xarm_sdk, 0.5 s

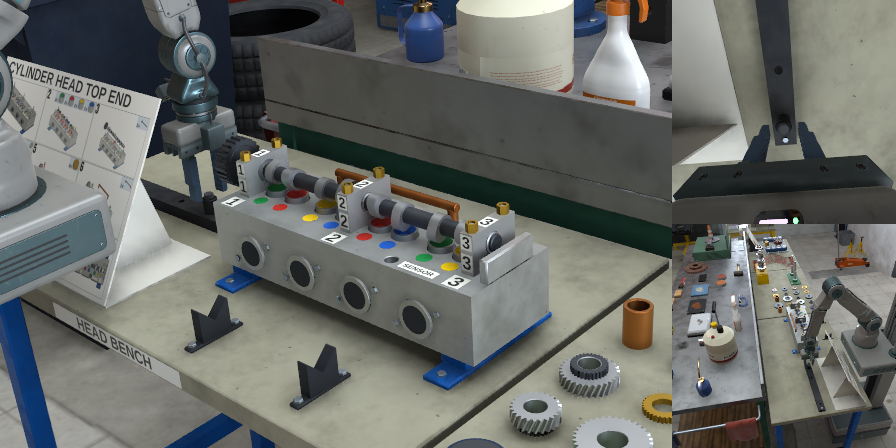R 431 19 62, 0 0 -100, 100 0 0, 40. Base. Camera -470 -1262 712, 61 67 -43, 71 -70 -9
arm.set_servo_cartesian([430.9, 18.6, 62.4, -180.0, 0.2, 90.2])
arm.set_gripper_position(309)
base.move(0.0, 0.0, 0.0)

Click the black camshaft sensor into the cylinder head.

arm.set_servo_cartesian([430.9, 19.0, 44.9, -179.9, 0.2, 90.7])
